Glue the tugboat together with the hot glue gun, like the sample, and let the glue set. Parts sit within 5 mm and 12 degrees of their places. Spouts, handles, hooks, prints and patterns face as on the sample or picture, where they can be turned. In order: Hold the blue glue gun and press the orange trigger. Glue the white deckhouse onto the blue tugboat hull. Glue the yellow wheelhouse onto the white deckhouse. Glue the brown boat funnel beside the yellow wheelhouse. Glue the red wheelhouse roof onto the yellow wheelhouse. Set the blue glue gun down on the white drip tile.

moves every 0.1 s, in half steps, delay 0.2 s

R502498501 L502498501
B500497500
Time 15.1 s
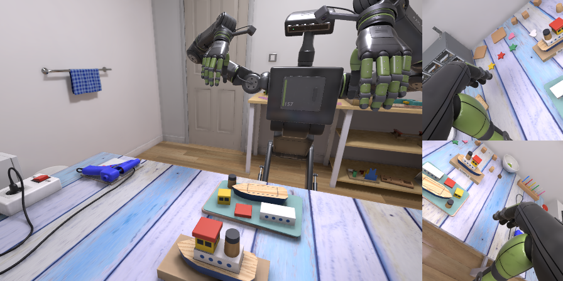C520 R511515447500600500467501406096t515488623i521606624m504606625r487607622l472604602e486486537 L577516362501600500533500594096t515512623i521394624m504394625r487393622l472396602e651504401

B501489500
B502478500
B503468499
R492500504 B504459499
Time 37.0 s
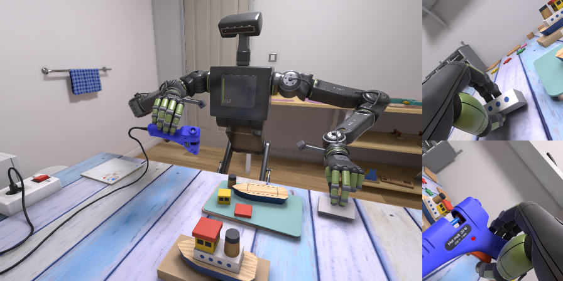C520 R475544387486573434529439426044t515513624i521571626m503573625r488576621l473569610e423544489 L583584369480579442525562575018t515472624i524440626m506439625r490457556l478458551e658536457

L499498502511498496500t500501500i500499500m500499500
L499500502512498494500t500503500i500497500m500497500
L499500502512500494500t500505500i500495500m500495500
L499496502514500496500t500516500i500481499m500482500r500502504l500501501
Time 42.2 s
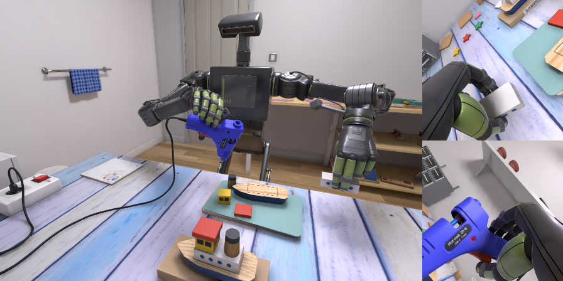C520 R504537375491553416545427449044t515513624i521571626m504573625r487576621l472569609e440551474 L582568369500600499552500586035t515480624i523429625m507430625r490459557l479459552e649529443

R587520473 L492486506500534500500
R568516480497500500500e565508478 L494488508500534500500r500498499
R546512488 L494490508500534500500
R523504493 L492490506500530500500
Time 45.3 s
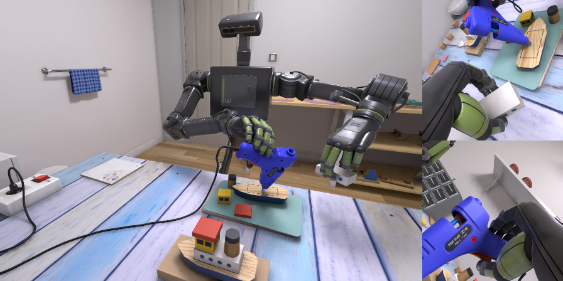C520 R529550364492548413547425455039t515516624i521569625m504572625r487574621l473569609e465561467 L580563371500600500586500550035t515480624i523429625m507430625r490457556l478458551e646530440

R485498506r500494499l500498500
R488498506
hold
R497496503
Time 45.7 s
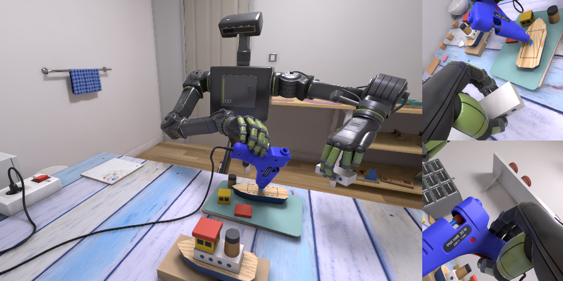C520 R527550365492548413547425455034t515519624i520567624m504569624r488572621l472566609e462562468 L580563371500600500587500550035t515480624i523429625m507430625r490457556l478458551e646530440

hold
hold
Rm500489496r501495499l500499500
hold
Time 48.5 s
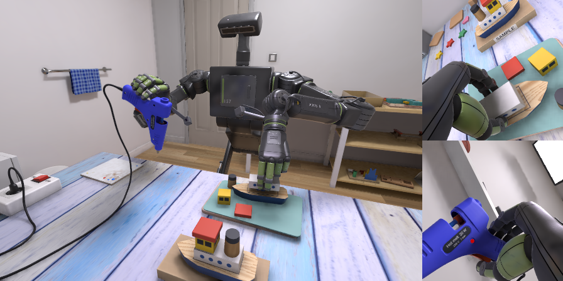C520 R458524389459515410545418465040t515514625i521568625m504570625r487572622l472566609e424559500 L538575380500600500524500597036t516480624i524429625m506430625r490457556l478458551e619538423

hold
R502498501
hold
R502498501
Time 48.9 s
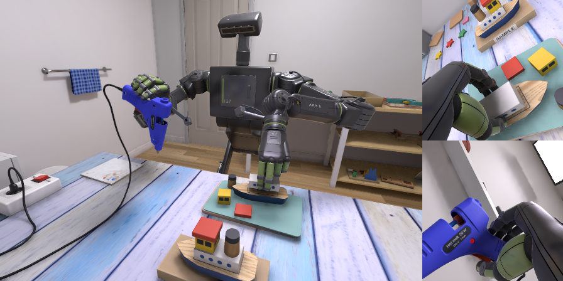C520 R458524389458515410545418465040t515514625i521568625m504570625r487572622l472566609e424559500 L538575380500600500524500597036t515480624i524429625m506429626r490457556l478458551e619538423

hold
hold
hold
L499506502
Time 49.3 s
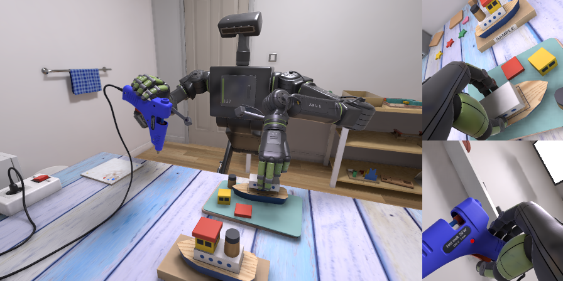C520 R459524389458515410545418465040t515514625i521568625m504570625r487572622l472566609e424559500 L538575380500600500524500597036t515480624i524429625m506429626r490457556l478458551e619538423

L496516502t501489498
L496518502
Rt500512498i500498499 L497514503
hold
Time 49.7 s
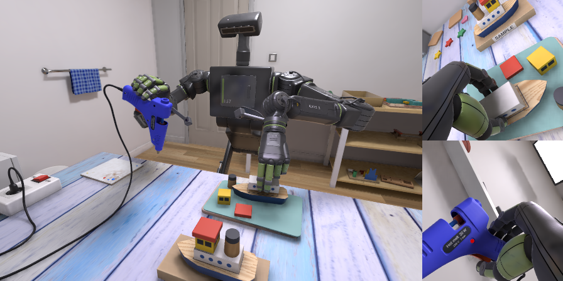C520 R459524389458515410545418465040t515514625i521568625m504570625r487572622l472566609e424559500 L538577380500600500524500597036t515480624i524429625m506429626r490457556l478458551e619539423

Rm500497500 L500502503
Rt500512499
hold
hold
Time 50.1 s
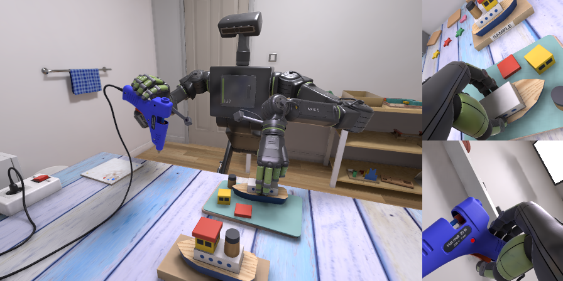C520 R459524389458515410545418465040t515514624i521568625m504570625r487572622l472566609e424559500 L538579380499600500524500597036t515480624i524429625m506430626r490457556l478458551e619540423

Lt501489498i499504499m500505498
hold
hold
hold
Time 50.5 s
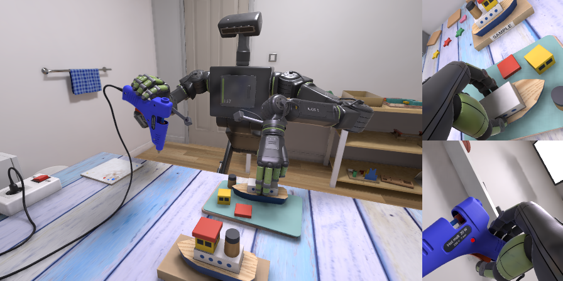C520 R459524389458515410545418465041t516514625i521569625m504570626r487572622l472566609e424559500 L538579380499600500524500597036t515480624i524429625m506430626r490457556l478458551e619540423

Rt500506499i500499500m500498499r500499500 Lt500495500i500502500m500503500
Rt500501500i500499500m500499500r500499500 Lt500501500i500501500m500501500
Rt500499500i500501500m500501500r500501500l500501500 Lt500502500i500498500m500498500
Lt500504500i500496500m500496500
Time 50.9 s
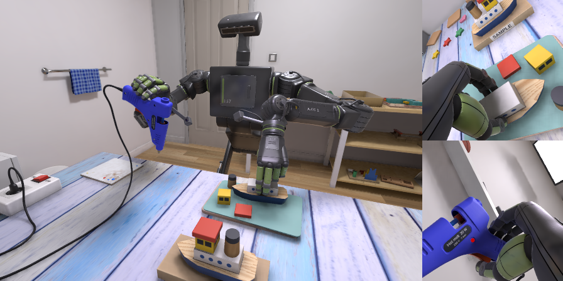C520 R459524389458515410545418465041t516513625i521569625m504571626r487572622l472566609e424559500 L538579380499600500524500597036t515480624i523429625m506430626r490457556l478458551e618540423

Rt499506499m500498499r500499500l500507500 Lt500508500i500490500m500488500r500501502l500501501
Rt499510499i500497500m500496499l500500501 Lt500506500r500503503l501503503
Rt500515499i500495499m500495499l500499500 Lt500503500m500490500r500501505l501502505
Rt500516499i500494499r500497499 L502498501m500498500r500501503l500501503
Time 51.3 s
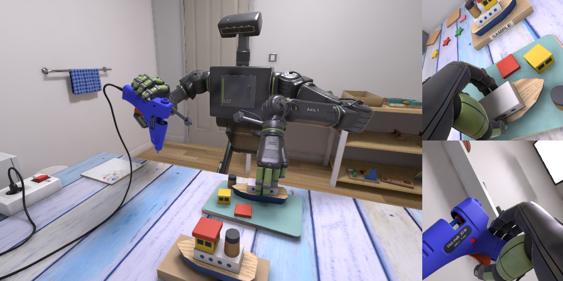C520 R459524389458515410545418465048t516508625i521570625m504572626r487574622l472568609e424559500 L538579380500600500524500597046t515485625i524424625m506425625r490457556l478459551e618540423

Rt500516499 L502492501m500501500r500499505l500500502
L502482501l500499503
L499466502
L497448503r500500502l500500503
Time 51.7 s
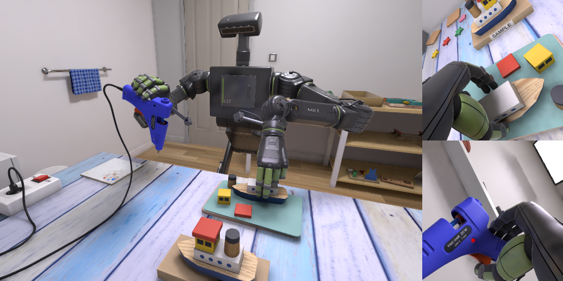C520 R459524389458515410545418465045t516510624i521569625m504571626r487573622l472567609e424559500 L538579380500600500524500597055t515488625i524419625m506417626r490459561l478461555e619540423

L479444501500498500500
L448458494500494500500r500501501
L424478489501490498500r500501501l501500501
L412494488501488498500e405492477
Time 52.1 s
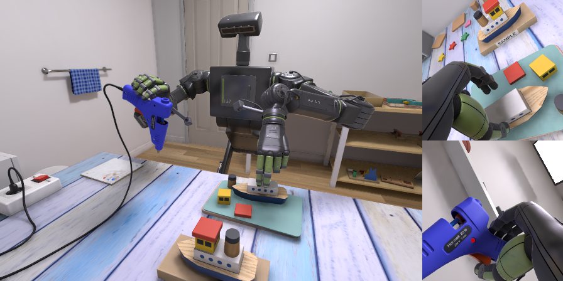C520 R459524389458515410545418465045t516510624i521569625m504571626r487573621l472567609e424559500 L537571379500600500524500597055t515488625i523419625m506418626r490458565l478460559e616536421

L416504489498490499500e410490484
L426510489497490500500
L448516494499492502500
L476518498
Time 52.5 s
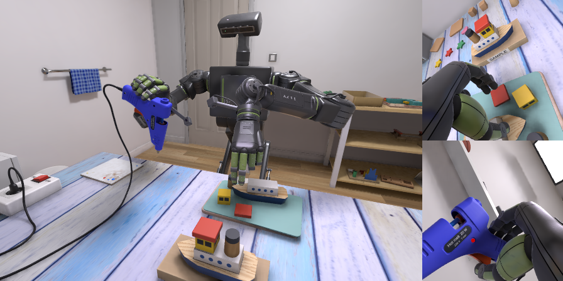C520 R458524389458515410545418465045t516510624i521569625m504571626r487573621l472567609e424559500 L518568377501600501516499599055t515488625i524419625m506418626r490459566l479461560e597534416

Rt500514499i500496499 L496514499
hold
hold
hold
